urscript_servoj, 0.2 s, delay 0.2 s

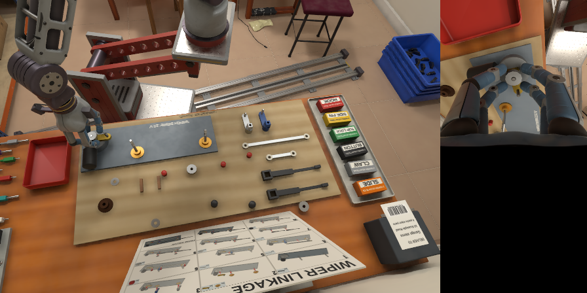R joints 118 38 101 0 41 146, 24 -501 864, 0 0 -100, -9 100 0, 22, tips 19 -19 147, 18 20 147, -18 19 147, -18 -19 147. Torso joints 381. Base. Camera 405 -814 1508, 0 46 -89, 99 11 5
servoj([2.0646, 0.6574, 1.7653, 0.0033, 0.7195, 2.5519])
rq_move(210)
set_thumb([0.019, -0.019, 0.147])
set_index([0.018, 0.020, 0.147])
set_middle([-0.018, 0.019, 0.147])
set_ring([-0.018, -0.019, 0.147])
set_torso([0.381])
set_base([0.000, 0.000, 0.0000])

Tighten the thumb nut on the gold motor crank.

servoj([2.0644, 0.6381, 1.7602, 0.0021, 0.7450, 2.2479])
rq_move(214)
set_thumb([0.018, -0.019, 0.147])
set_index([0.018, 0.019, 0.147])
set_middle([-0.018, 0.018, 0.147])
set_ring([-0.018, -0.018, 0.147])
set_base([0.000, 0.000, 0.0001])
